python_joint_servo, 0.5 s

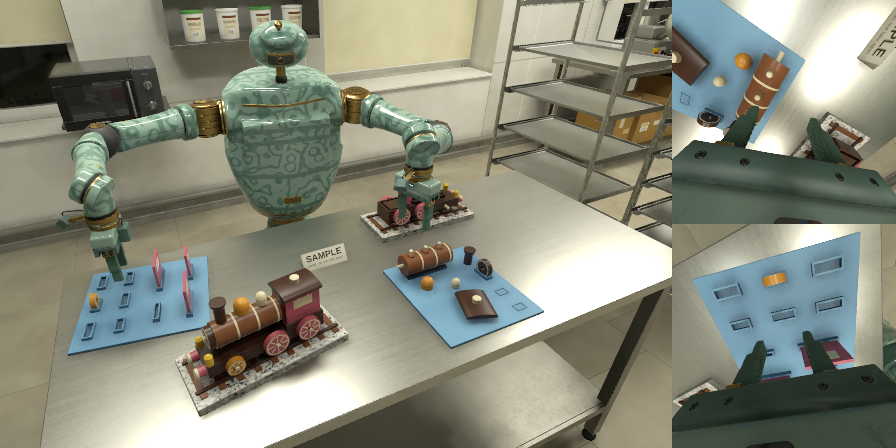R joints 107 64 -98 77 -121 107 68, 541 -472 110, 0 0 -100, -100 -2 0, 51. L joints 91 38 -65 82 130 -137 30, 581 253 149, 0 0 -100, -89 -46 0, 68. Torso joints 254. Base. Camera 1460 -174 719, -83 21 -52, 25 97 -1
right.servo_j([1.870, 1.114, -1.702, 1.345, -2.113, 1.869, 1.181])
right.gripper.move(0.051)
left.servo_j([1.587, 0.655, -1.129, 1.426, 2.273, -2.389, 0.518])
left.gripper.move(0.068)
torso.move(0.254)
base.move(0.000, 0.000, 0.000)

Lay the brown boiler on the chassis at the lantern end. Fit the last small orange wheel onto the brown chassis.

right.servo_j([1.846, 1.121, -1.704, 1.271, -2.101, 1.840, 1.115])
left.servo_j([1.509, 0.599, -1.040, 1.304, 2.153, -2.388, 0.257])
